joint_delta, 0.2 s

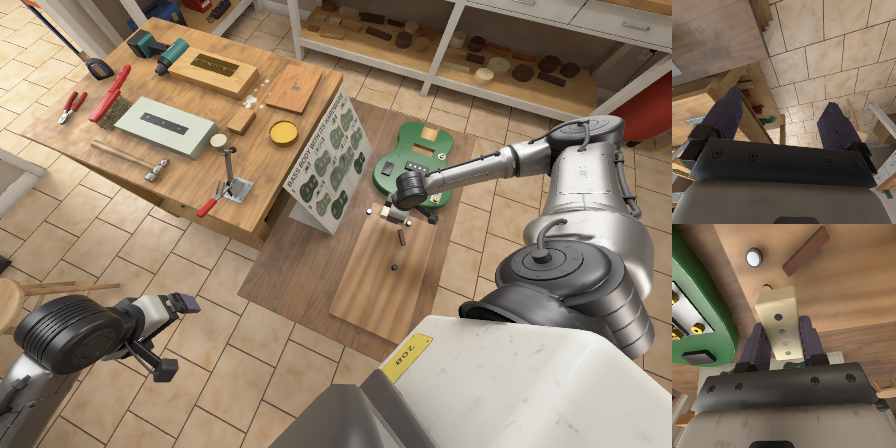R joints 26 76 -71 123 53 -63 28, 289 -380 105, 0 0 -100, -43 90 0, 37. L joints 62 56 -67 128 77 -99 68, 400 240 315, 0 0 -100, 0 100 0, 94. Torso joints 416. Base. Camera 201 -36 808, 26 -23 -94, -66 -75 0

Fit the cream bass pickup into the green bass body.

R511533514421578547388490 B500500500
